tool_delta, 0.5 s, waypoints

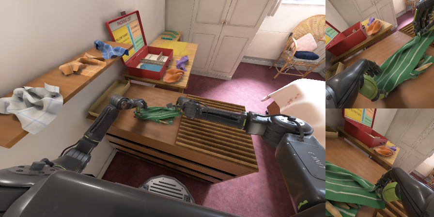R 96 543 457, -17 96 23, 10 -22 97, 0, tips 15 43 122, 21 55 125, 4 55 124, -13 51 122, -27 53 109. L -129 566 447, 19 98 -3, -31 3 -95, 51, tips 15 -14 125, 21 -80 126, 4 -80 126, -12 -80 122, -27 -83 110. Base. Head 12 50. Camera 1313, 0 77 64, 100 0 0

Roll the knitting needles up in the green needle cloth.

R501500499499500500501t501510496i499493497m500499499r500500500l500500500 L501497511501501500527t500513499i500487499m500486499r500487499l500487497 B500500500 E499500
